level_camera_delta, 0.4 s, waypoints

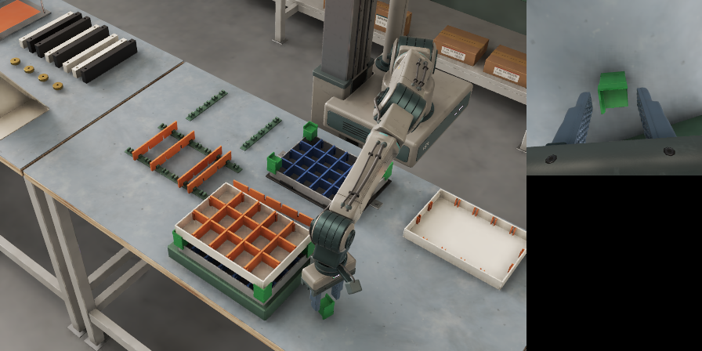R 134 1292 939, -1 100 0, -83 0 -56, 45. Base. Camera 1345, 0 70 72, 100 0 0

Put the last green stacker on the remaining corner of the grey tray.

R500523500 B500500500
